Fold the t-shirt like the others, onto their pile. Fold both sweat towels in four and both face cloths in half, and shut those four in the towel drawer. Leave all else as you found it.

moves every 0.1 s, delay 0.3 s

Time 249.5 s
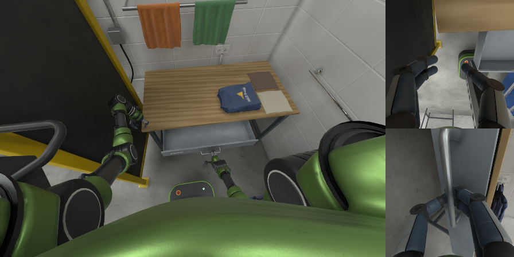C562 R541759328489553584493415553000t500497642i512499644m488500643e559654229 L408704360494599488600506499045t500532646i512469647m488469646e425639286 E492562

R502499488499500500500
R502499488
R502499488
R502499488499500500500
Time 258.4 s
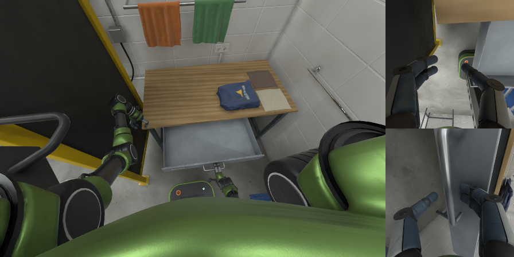C562 R547759297490560579492420560044t500467645i512528648m488529648e566645209 L408704360494599488600506499045t500532646i512469647m488469646e425639287 E492562

Ri500500499
hold
Ri500499500
R502499497499500500500m500499500
R504496493496500499500t500501500
R505492490495500499500
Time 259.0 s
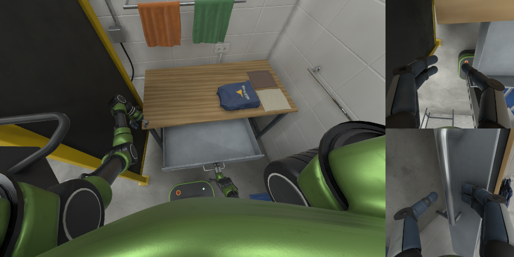C562 R546758297490560579492420560044t500468645i512530646m488530646e567645209 L408704360494599488600506499045t500532646i512469647m488469646e425639287 E492562

R504488489495500499500
R504484490496500499500
R503481492497500500500
R502480494498500500500
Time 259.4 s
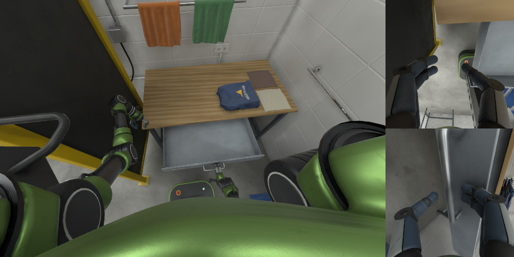C562 R547757295490563577492423563043t500469645i512529646m488529646e565644206 L408704360494599488600506499045t500532646i512469647m488469646e425639287 E492562

R501480496
R501480498
R501480499
R501481500501500500500
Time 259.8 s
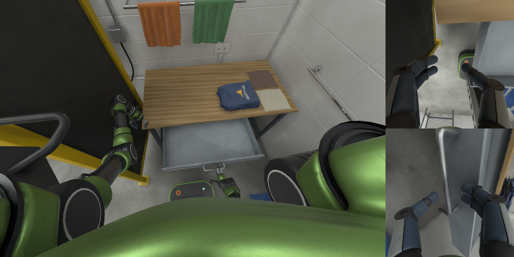C562 R548752293490566575492425565043t500469645i512529646m488529646e564642202 L408704360494599488600506499045t500532646i512469647m488469646e425639287 E492562

R500481500
R500481501502500500500
R500480502
R500480502502500500500
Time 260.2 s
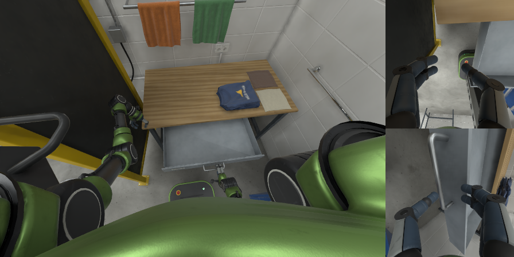C562 R548746292490566574491425565043t500469645i512529646m488529646e564639198 L408704360494599488600506499045t500532646i512469647m488469646e425639287 E492562

R500479504
R500482503
R500488502
hold
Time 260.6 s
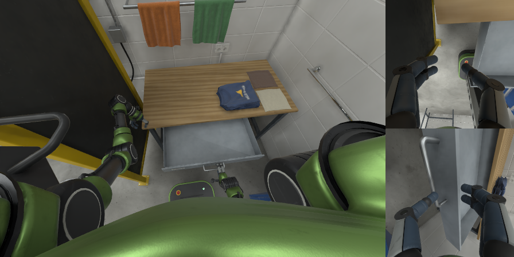C562 R548739293490565575491424564043t500469645i512529646m488529646e566637195 L408704360494599488600506499045t500532646i512469647m488469646e425639287 E492562

hold
hold
hold
R496487518502499501500i500501500m500501500 L502489509504503502500
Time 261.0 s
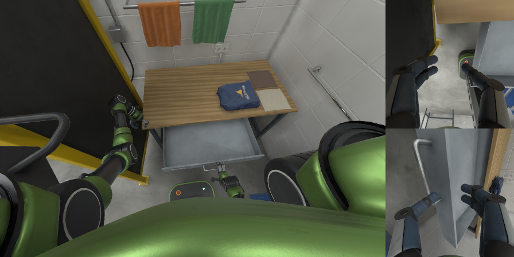C562 R548736294490565576491424564043t500469645i512529646m488529646e566636194 L408704360494599488600506499045t500532646i512469647m488469646e425639287 E492562

R493474536503499501500 L504479520509506504500
R489463551504499501500t500499500 L506470528513509506500
R488459555504499500500 L507467532514510506500
R487457557504498500500 L507465532514511507500
R486457557504498500500 L508464531514511507500
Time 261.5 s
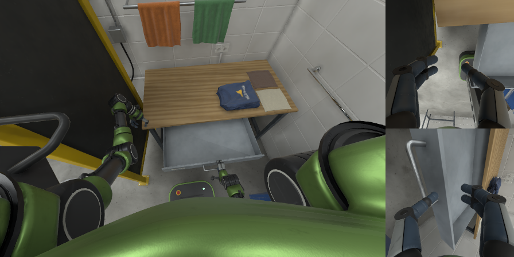C562 R547733298489563577491423563043t500469645i512530646m488530646e565637195 L408701362492599491600507497045t500532646i512469647m488469646e426639288 E492562

R485456557505498501500 L508465531514511506500
R485456557505499501500 L508465530513511505500
R484456557504499501500 L509465530513511504500
R484456557504499500500 L509465530512512504500
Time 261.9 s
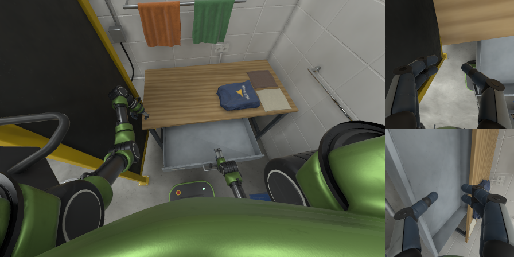C562 R543720316488560579491420559044t500469645i512530646m488530646e564642203 L410691373485599507598516487045t500532646i512469647m488469646e428638289 E492562

R483456556504499500500 L510464530512512504500
R483455556505499500500 L510464529512513505500
R482455555504499501500 L511464528512513506500
R481454554504499501500 L511464527513514507500
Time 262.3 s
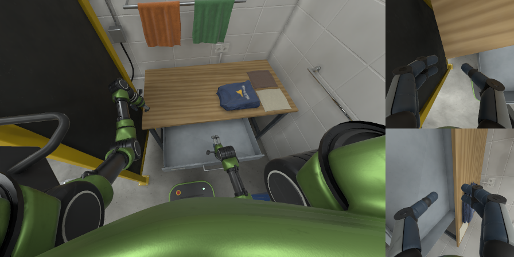C562 R538705336487556582490417555044t500469645i512530646m488530646e562650218 L413679384482595525594524477045t500532646i512469647m488469646e429635293 E492562

R480454554504499501500 L511464526512514508500
R480454554505499500500 L512464526512515509500
R480453553505499500500 L512463526512515509500
R479452552505499501500 L513463525512514508500
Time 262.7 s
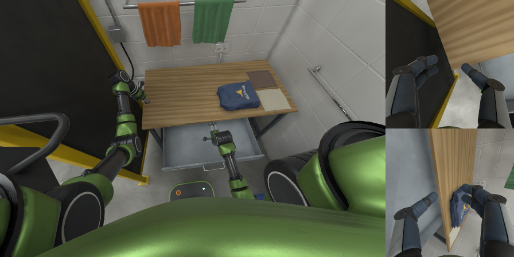C562 R532691354485552584490415551044t500469645i512530646m488530646e559655234 L416668394481590540588533467045t500532646i512469647m488469646e431633296 E492562

R479452551504499501500 L513462524511514508500
R478451551504499501500 L513461523511514508500
R478450550504499501500 L513461521511514508500
R477450549505499501500 L513461521511513508500
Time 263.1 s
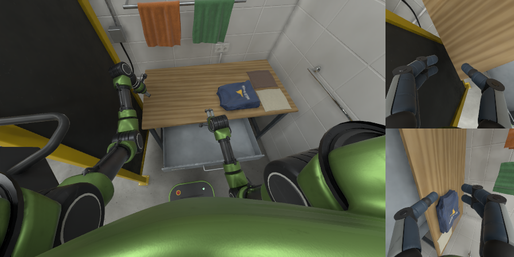C562 R525676371484548586490412547044t500469645i512530646m488530646e554656252 L420656402480582554579546459045t500532646i512469647m488469646e433630299 E492562

R477449548505499501500 L513460520511513508500
R476448546505499501500 L513459519511513508500
R476446545505499501500 L513458517512513509500
R476446543505499501500 L513458516512513509500
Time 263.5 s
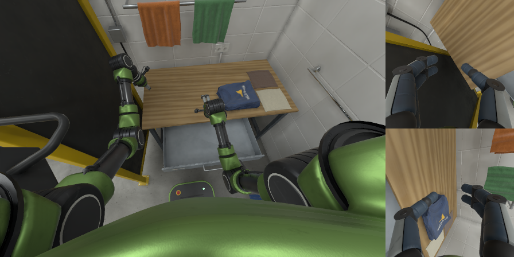C562 R518661387483544588491410543044t500469645i512530646m488530646e548654270 L424644410482573566568557454045t500532646i512469647m488469646e435627303 E492562

R476445542505499502500 L513457515512513509500
R475443540505499502500 L513455514513513510500
R474442538505500502500 L512455513513513510500
R474440536505500502500 L512454511513513511500
